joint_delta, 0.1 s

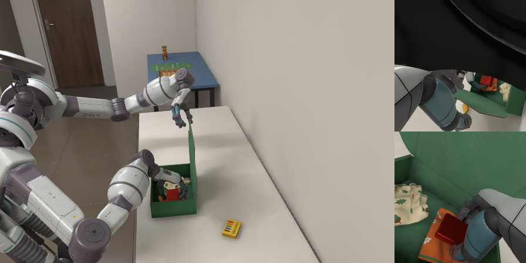R joints 79 40 -73 118 26 -85 74, 673 -70 54, 2 -1 -100, 100 -5 2, 55, tips 21 19 153, 34 94 155, 9 95 154. L joints 83 35 -30 79 108 -99 -96, 778 190 306, 28 -45 -85, 62 76 -20, 60, tips 22 -18 153, 33 -98 155, 9 -98 154. Torso joints 465. Base. Camera 636 -1301 1041, 12 88 -47, 99 -15 -3

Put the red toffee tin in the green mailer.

R495496499483475520498486t501516498i500491499m500492498 L500500500500500500500499t500500500i500500500m500500500 B500500500
